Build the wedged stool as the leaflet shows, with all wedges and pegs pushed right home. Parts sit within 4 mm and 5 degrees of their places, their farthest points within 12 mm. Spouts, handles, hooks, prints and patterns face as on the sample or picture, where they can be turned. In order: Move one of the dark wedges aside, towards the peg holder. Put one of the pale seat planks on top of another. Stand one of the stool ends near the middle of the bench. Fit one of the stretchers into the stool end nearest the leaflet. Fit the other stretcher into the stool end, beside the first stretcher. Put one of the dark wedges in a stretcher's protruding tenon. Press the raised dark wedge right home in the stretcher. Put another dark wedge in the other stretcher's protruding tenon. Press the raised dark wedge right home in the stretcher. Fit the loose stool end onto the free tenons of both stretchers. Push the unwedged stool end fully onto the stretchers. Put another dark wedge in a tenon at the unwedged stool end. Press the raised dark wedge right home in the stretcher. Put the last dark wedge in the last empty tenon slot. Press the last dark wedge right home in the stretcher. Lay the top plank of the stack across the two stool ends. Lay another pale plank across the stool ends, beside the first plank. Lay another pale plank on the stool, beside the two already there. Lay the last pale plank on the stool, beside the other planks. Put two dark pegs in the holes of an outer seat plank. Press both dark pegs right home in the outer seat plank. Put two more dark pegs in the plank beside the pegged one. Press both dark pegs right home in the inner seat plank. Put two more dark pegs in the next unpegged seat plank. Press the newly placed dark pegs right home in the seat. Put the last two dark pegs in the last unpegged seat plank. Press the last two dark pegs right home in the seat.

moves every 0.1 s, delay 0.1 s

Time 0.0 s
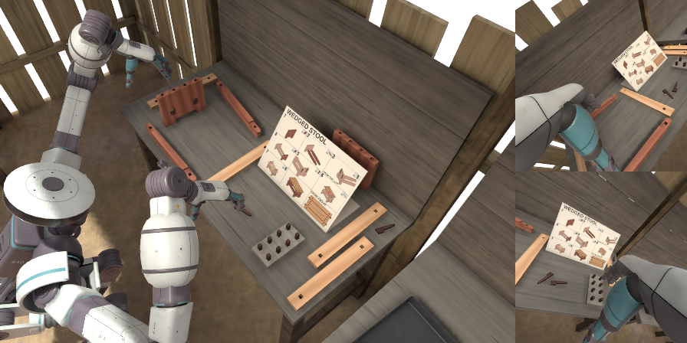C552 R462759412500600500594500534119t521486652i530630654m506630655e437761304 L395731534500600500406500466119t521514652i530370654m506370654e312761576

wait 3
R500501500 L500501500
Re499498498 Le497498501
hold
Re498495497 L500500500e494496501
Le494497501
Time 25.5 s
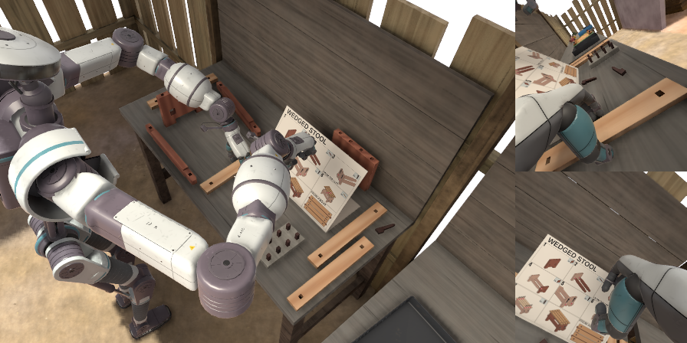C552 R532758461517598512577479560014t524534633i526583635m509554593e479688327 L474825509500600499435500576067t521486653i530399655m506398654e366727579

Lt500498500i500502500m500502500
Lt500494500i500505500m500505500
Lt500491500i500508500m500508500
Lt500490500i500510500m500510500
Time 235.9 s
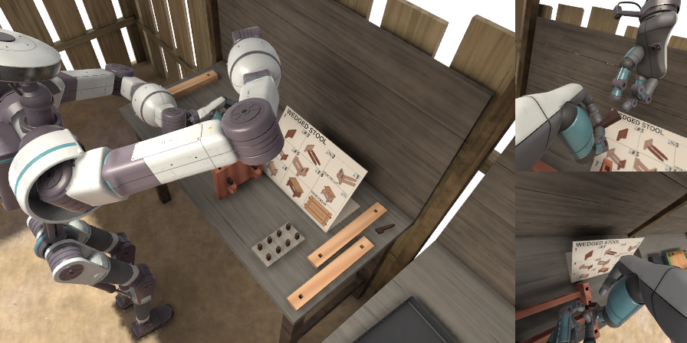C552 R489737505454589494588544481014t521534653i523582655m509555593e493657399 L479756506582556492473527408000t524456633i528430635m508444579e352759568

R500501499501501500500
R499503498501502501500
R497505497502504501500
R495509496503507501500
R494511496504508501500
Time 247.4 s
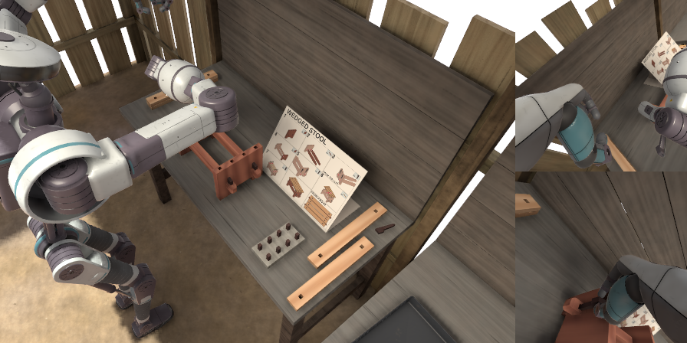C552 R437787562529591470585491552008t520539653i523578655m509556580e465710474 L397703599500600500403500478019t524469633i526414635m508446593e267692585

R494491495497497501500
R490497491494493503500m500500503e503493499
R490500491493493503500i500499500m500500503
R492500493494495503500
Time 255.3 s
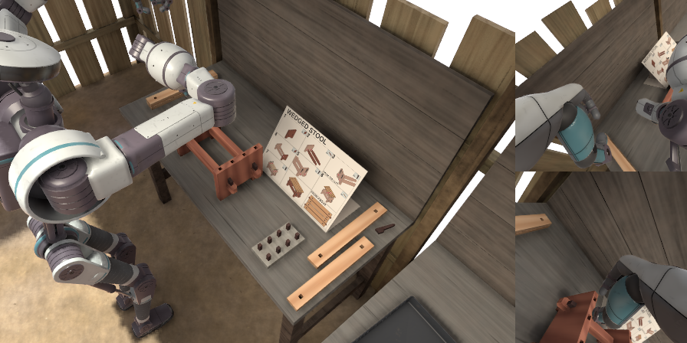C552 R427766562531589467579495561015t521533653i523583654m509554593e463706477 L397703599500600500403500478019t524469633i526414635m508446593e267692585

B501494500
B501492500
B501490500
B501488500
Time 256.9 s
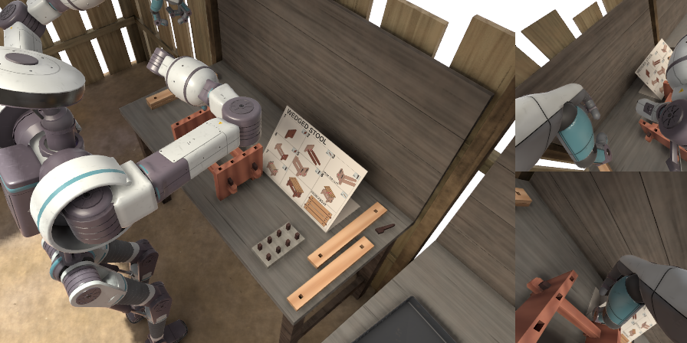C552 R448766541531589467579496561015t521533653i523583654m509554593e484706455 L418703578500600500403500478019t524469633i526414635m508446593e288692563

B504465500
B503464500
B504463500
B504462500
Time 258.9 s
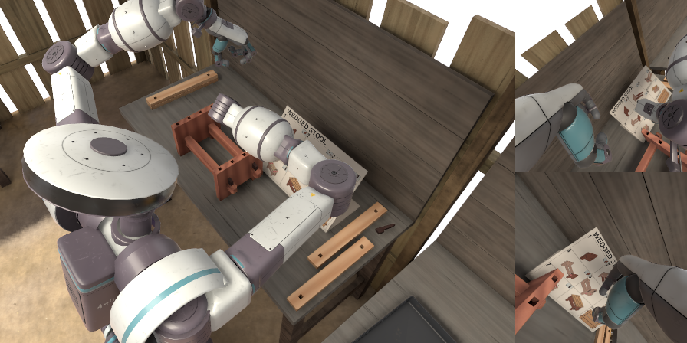C552 R508766480531589467579496561015t521533653i523583654m509554593e543706395 L477703517500600500402500478019t524469633i526414635m508446593e347692504

B504464500
B503466500
B503467500
B503468499
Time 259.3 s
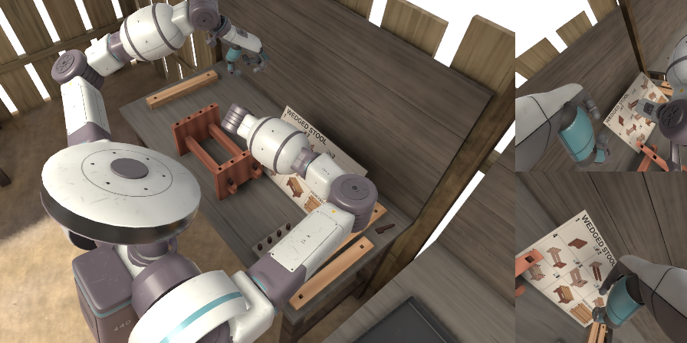C552 R519766469531589467579496561015t521533653i523583654m509554593e554706384 L488703506500600500402500478019t524469633i526414635m508446593e358692492

B504469499
B503471500
B503473500
B503474500
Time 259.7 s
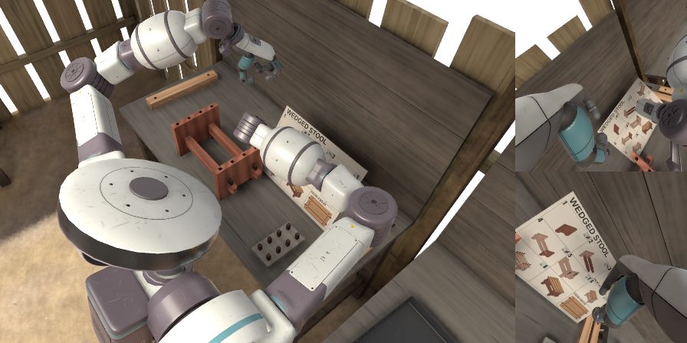C552 R528766459531589467579496561015t521533653i523583654m509554593e563706374 L498703496500600500402500478019t524469633i526414635m508446593e367692483

B503476500
B502478500
B502480500
B502482500
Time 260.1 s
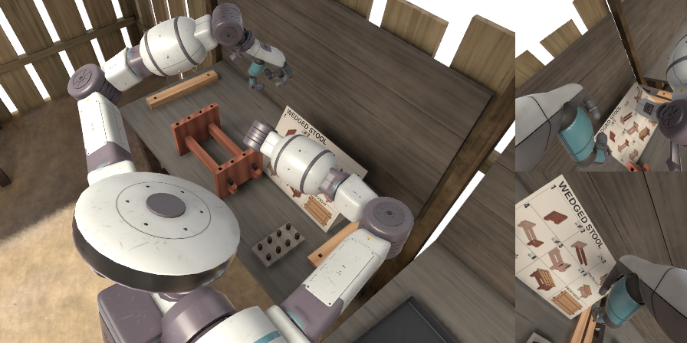C552 R536766452531589467579496561015t521533653i523583654m509554593e571706366 L505703489500600500402500478019t524469633i526414635m508446593e375692475

B502484500
B501486500
B501488500
B501490500
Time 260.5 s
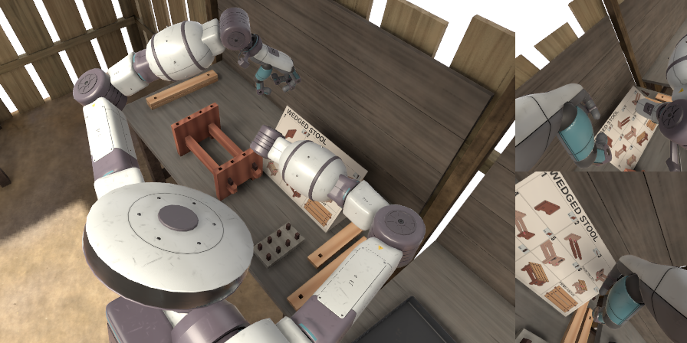C552 R541766447531589467579496561015t521533653i523583654m509554593e576706361 L510703484500600500402500478019t524469633i526414635m508446593e380692470

B501492500
B501494500
hold
hold
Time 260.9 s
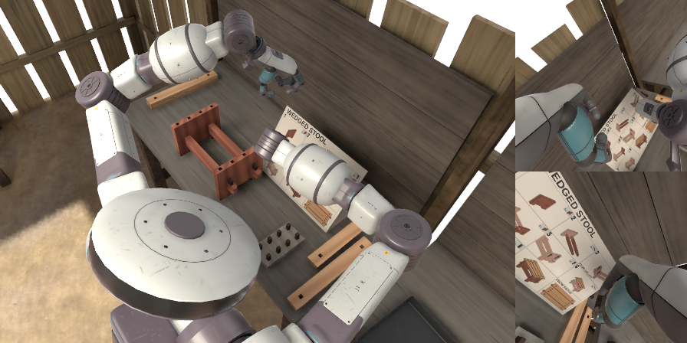C552 R543766444531589467579496561015t521533653i523583654m509554593e578706359 L513703481500600500402500478019t524469633i526414635m508446593e382692468

hold
hold
hold
hold
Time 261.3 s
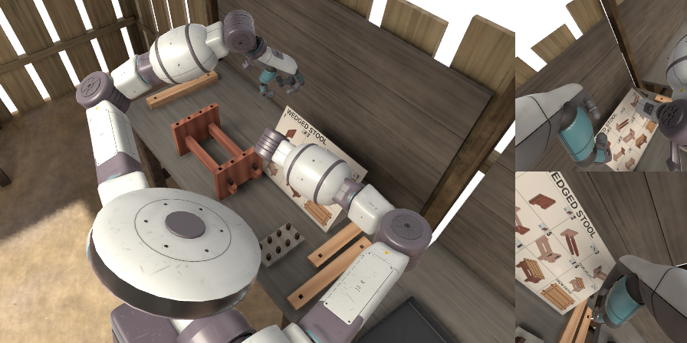C552 R543766444531589467579496561015t521533653i523583654m509554593e578706359 L512703481500600500402500478019t524469633i526414635m508446593e382692468

R501496495501499501500 L506503499500499500500t500499500
R502491489502497502500e512486489 L512506498500497500500t500496500i500504500
R504483480503495504500e521467480 L523509495500493500500t500495500i500505500
R505476471504494506500e526453471 L533510492500490500500t500500499i500501500
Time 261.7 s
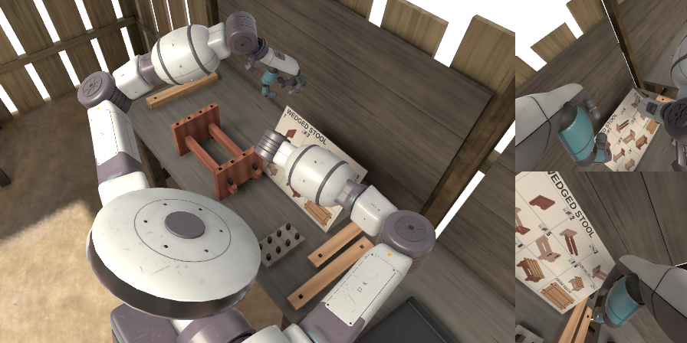C552 R543764442530590469578496562015t521533653i523583654m509554593e581704356 L515704481500600500403500476017t524468633i526415635m508446593e384693468

R506471462504492508500e531447459 L543510490500487500500t500498499i500501499m500500499
R507466457505491509500e534458449 L550506488501485500500t499500500i500501500m500500501
R508464454505491510500e535475441 L553501487501483500500t500501500i500501500m500500501
R508465454505491510500e534488437 L554497486501482500500t500499499i500504499m500500498
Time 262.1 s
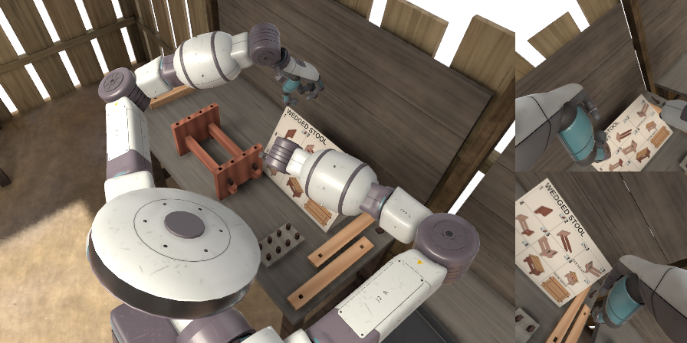C552 R545752428525594478570498571015t521533653i523583654m509554593e593684340 L531708478500600499409500459013t524465633i526418635m508446592e400693473

R508464456506490510500e530491434 L555493486501481500500t500500501i500500501m500499500
R507465455506490510500e527494430 L554494487501481500500t500498500i500502500m500500499
R508464455505490509500e522495429 L554494486501481500500t500500501i500499501m500500501
R507465456505490509500e518500429 L552495486501482500500t500499500
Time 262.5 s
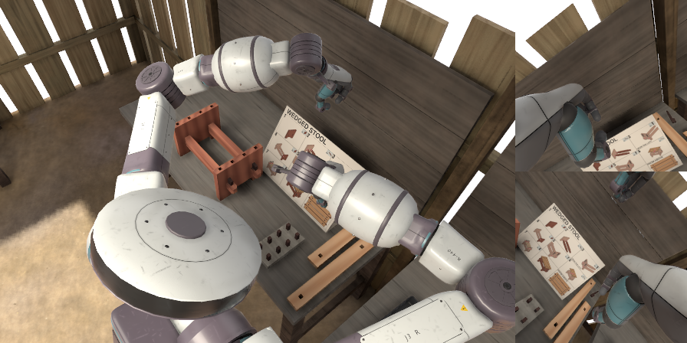C552 R548738410514599490559499580015t521533653i523583654m509554593e607680313 L554706472500600499423499436012t524465633i526420635m508445592e427691477

R506469461505491509500e513510436 L548503486501483500500m500500501
R506474466504493508500 L542514486501484500500
R505481477502495505500 L534526487501485499500
R503488486501497504500 L527537487501487499500
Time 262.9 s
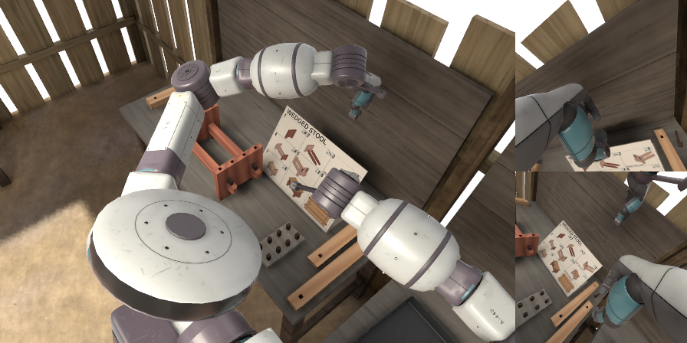C552 R550724393504600499548499587015t521533653i523583654m509554593e613681285 L575707466500600499442499419011t524464633i526419636m508446593e452688474

R500495495 L522545488501488500500e528515493
R500498499500499501500 L520548488500488500500e526516492
L520550487500489500500e526520491
L520550486501489500500e526522490
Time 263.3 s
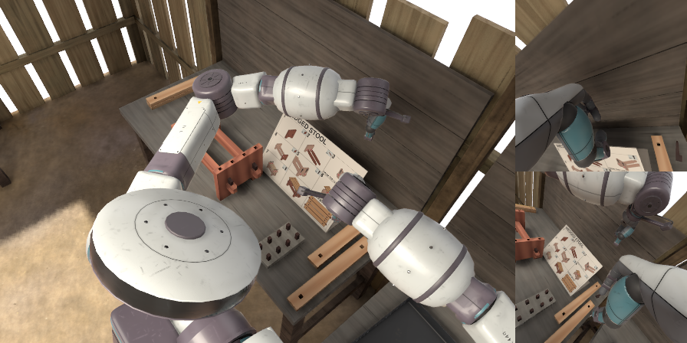C552 R551721389500600500546499589015t521533653i523583654m509554593e613682278 L585725461500600499458499409011t524464633i526419636m508446593e465694471

L520550485501489500500e527523488
L520549485500489500500e528523487
L519550486500489500500e528524485
L518551486500489500500e528526484
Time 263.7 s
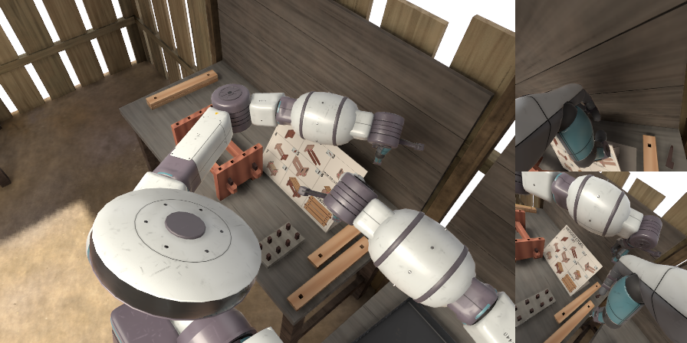C552 R551721389500600500545499589015t521533653i523583654m509554593e613682278 L594746455500600499474499403011t524464633i526419636m508446593e477704466

L520548486501489499500e528524482
L519550486501489500500e528526479
L520549486501489500500e528526477
L520548486500488499500e528525475
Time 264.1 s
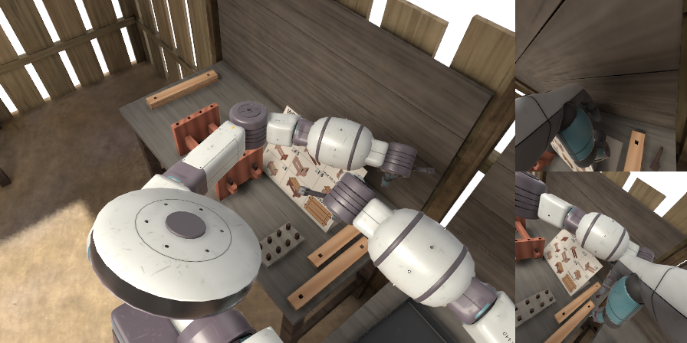C552 R551721389500600500546500589015t521533653i523583654m509554593e613682278 L602768449500600499491499400011t524464633i526419636m508446593e489715459

L519550485500488499500e527526473
L519549486501489500500e527526471
L519549486501489500500e527526469
L519551486500489500500e527525466
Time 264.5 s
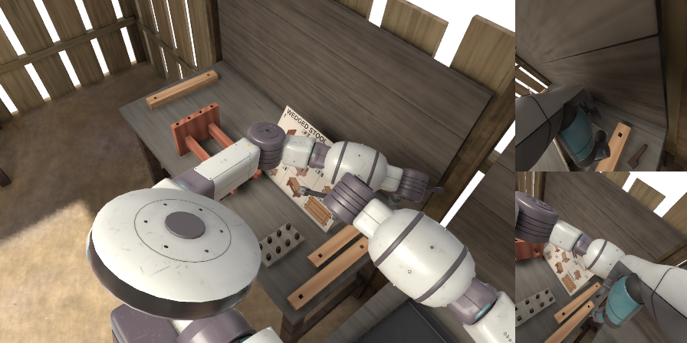C552 R551721389500600500546500589015t521533653i523583654m509554593e613682278 L611789443500600499508499400011t524464633i526419636m508446593e502726447

L519548487501490499500e526523464
L518545488501490499500e524521463
L514541489500492499500e520518467
L510533492500494499500
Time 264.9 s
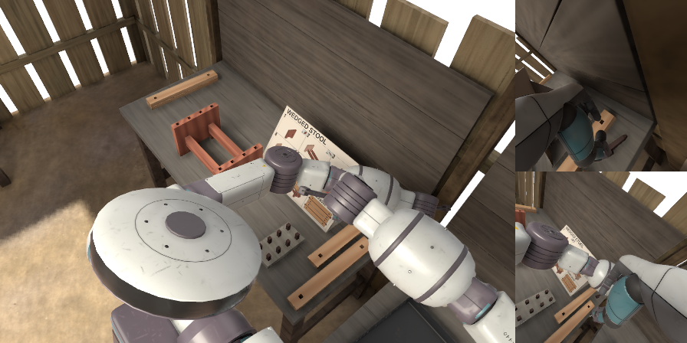C552 R551721389500600500546500589015t521533653i523583654m509554593e613682278 L619810438500600499524499403011t524464633i526419636m508446593e513736432

L506520497
L502513499501499500500
L500506500
hold
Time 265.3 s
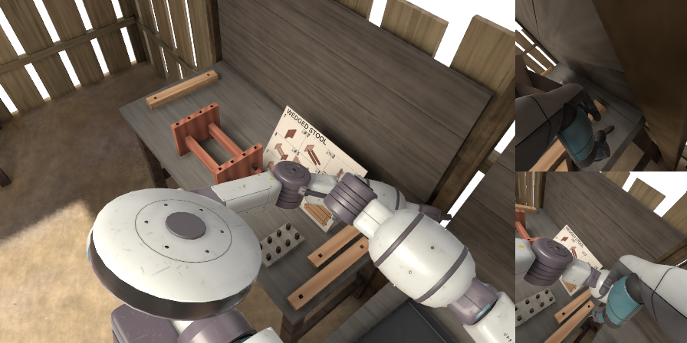C552 R551721389500600500545500589015t521533653i523583654m509554593e613682278 L622820435500600500530500404011t524464633i526419636m508446593e518740423

L500500500
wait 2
L500501500
L500504500
L500508500
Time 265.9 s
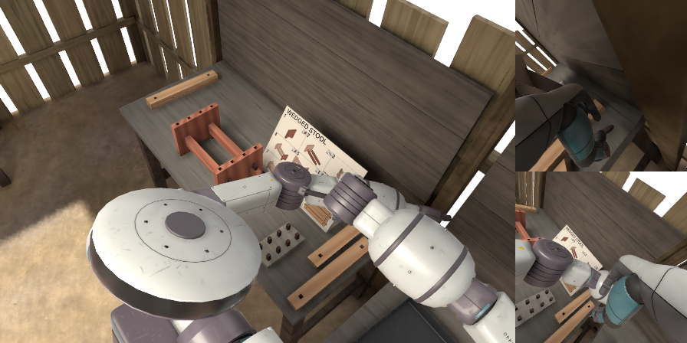C552 R551721389500600500545500589015t521533653i523583654m509554593e613682278 L622821435500600500529500404011t524464633i526419636m508446593e518741423

L500511500
L501514500
L501515500500501499500
L500514500
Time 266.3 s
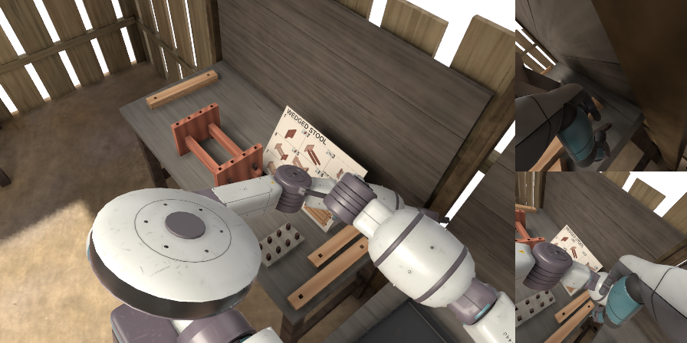C552 R551721389500600500546500589015t521533653i523583654m509554593e613682278 L622825435500600500529500404011t524464633i526419636m508446593e518743421

L499512501
L500509500
L500506501t500499500i500502500
L499503502t500496500i500505500
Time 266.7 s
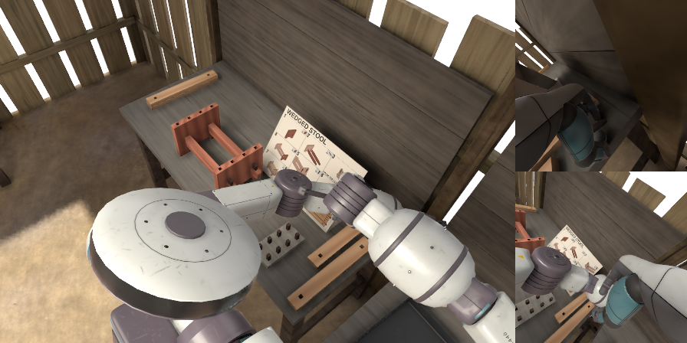C552 R551721389500600500545500589015t521533653i523583654m509554593e613682278 L622830435501600500529500404011t524464633i526419636m508446593e518745419

L499502503t500496500i500505500
L499502503499500500500t500497500i501505500
Lt500498500i501505500
Lt500498500
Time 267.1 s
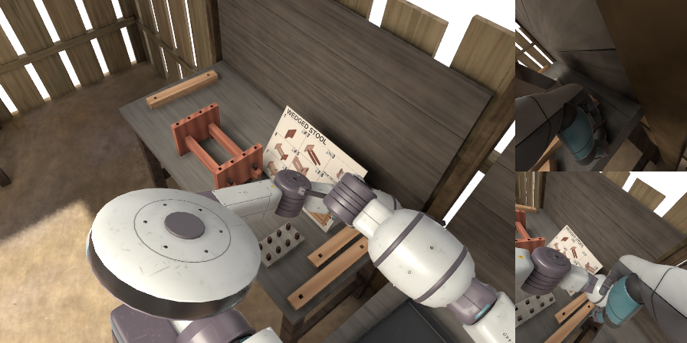C552 R551721389500600500545500589015t521533653i523583654m509554593e613682278 L622831437501600500529499404005t524460633i527425635m508446593e518745419

Lt500497500i500504501
Lt500496500i500504501
Lt500496500i500504501
Lt500499499i500500499
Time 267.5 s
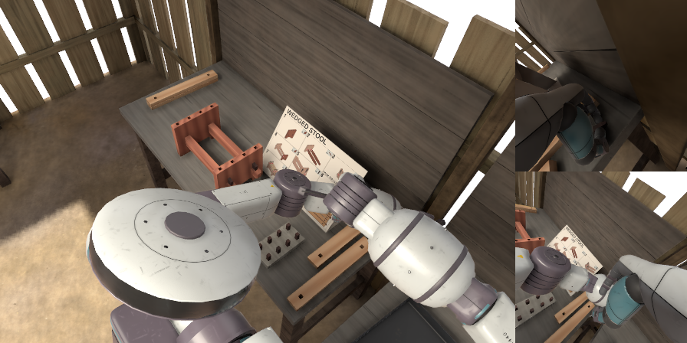C552 R551721389500600500545500589015t521533653i523583654m509554593e613682278 L622831437501600499529499404000t524458633i527430635m508446593e518745419

Lt501497498i501502498m500500497
Lt501494497i501505497m500501496
Lm500500496
Lt501494498i501506498m500500496
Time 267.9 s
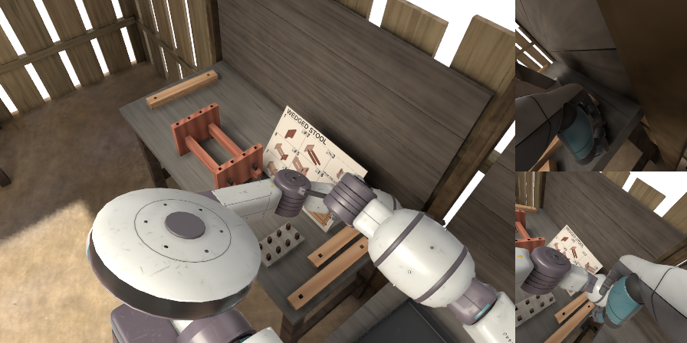C552 R551721389500600500546500589015t521533653i523583654m509554593e613682278 L622831437501600499529499404000t524456633i528430634m509446590e518745419

Lm500500496
Lm500500496
Li501506497m500500496
L500498499m500500496
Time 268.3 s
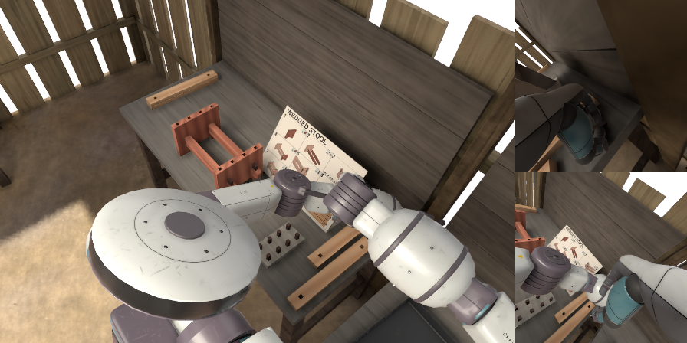C552 R551721389500600500545500589015t521533653i523583654m509554593e613682278 L622831437501600499529499404000t524456633i528430635m509446585e518745419

L500494500
L499486501m500499497e498491510
L496477501500501500500
L492467502500503500500
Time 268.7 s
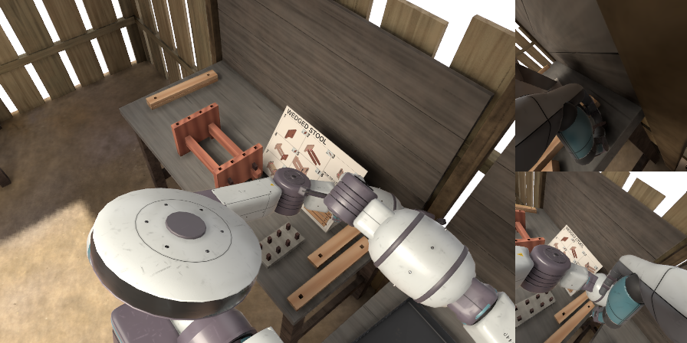C552 R551721389500600500545500589015t521533653i523583654m509554593e613682278 L621828437501600499529499404000t524456633i528430635m509445581e517744421

L488461503500504501500
L485454503500505501500e482481532
L483450503499505500500e481478533
L482449504499505501500e480477531
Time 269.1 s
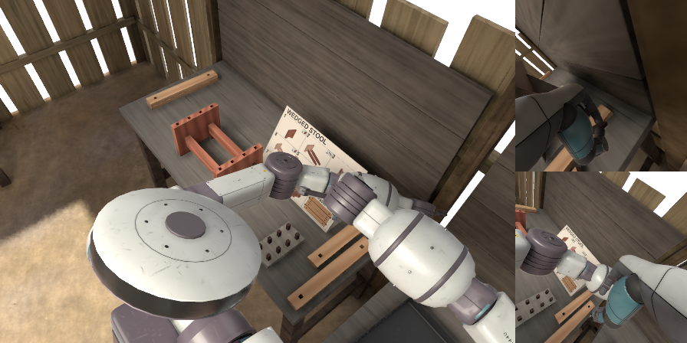C552 R551721389500600500545500589015t521533653i523583654m509554593e613682278 L617812437501600500523500403000t524456633i528430635m509445580e511738433

L482449504499505501500e481477528
L482450503499505501500e482477526
L482449504500506501500e482477524
L482448504500506501500e483467523
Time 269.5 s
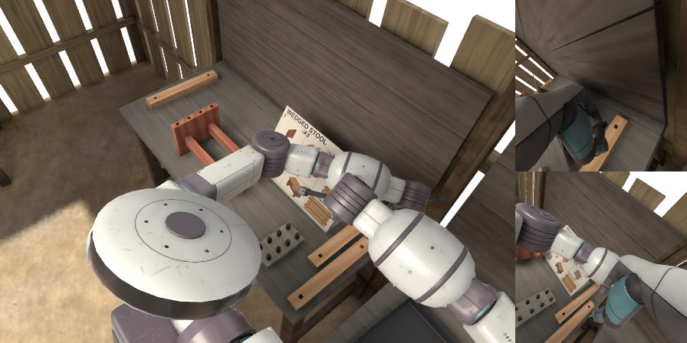C552 R551721389500600500545500589015t521533653i523583654m509554593e613682278 L609790439502600500516500401000t524456633i528430635m509445580e502728446

L482448504499506501500e485451523
L483447503499505501500e486437522
L481449503499506501500e484432520
L478453505499507501500e478442518
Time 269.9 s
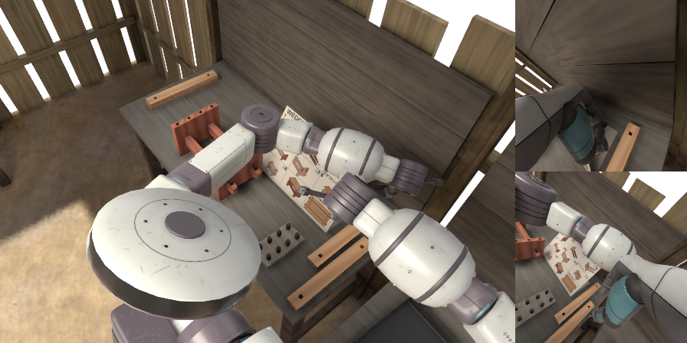C552 R551721389500600500545500589015t521533653i523583654m509554593e613682278 L601768440501600500507500400000t524456633i528430635m509445580e495709456

L474457507499507501500e471460518
L467468508499509501500e463477520
L460478510499511501500e455486523
L454483512500513500500e446490524
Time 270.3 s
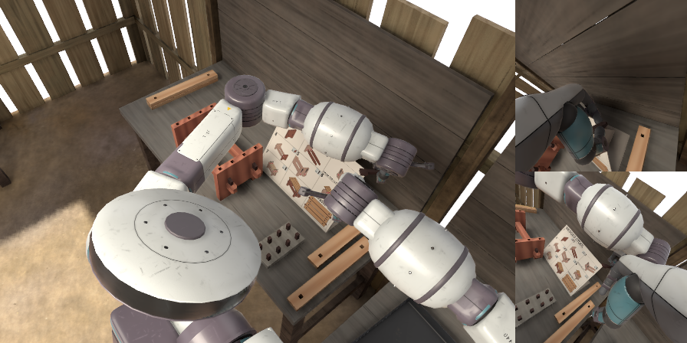C552 R551721389500600500545500589015t521533653i523583654m509554593e613682278 L590751442501600500496500400000t524456633i528430635m509445580e483691464

L450488512500515500500e439493523
L448491511499516501500e436495520
L449492510499516501500e434497516
L450494509499517501500e433499512
